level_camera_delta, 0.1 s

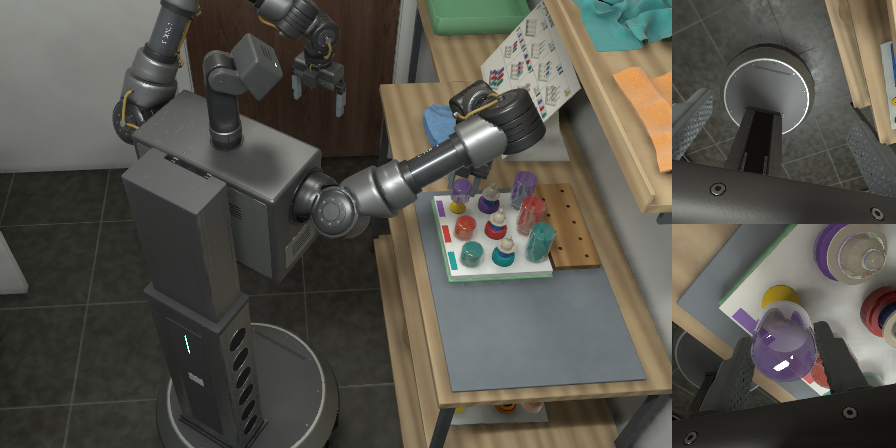R 347 1339 1256, 0 100 -1, 90 0 -43, 49. L -16 1173 1377, 0 100 0, 85 0 -52, 110. Base. Camera 1458, 2 76 64, 100 -2 0

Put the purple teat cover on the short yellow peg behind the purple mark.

R501505505501500499497 L500500499 B500500500
